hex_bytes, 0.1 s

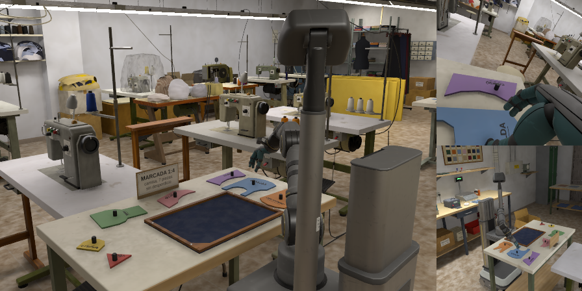R 145 508 1604, -36 93 -8, -22 0 97, 48, tips 13 9 105, 20 70 106, 5 69 105. Base. Camera 1428, 0 25 97, 100 1 0

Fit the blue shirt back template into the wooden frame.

7F180082280080080067D800800800800800800800800800800800800
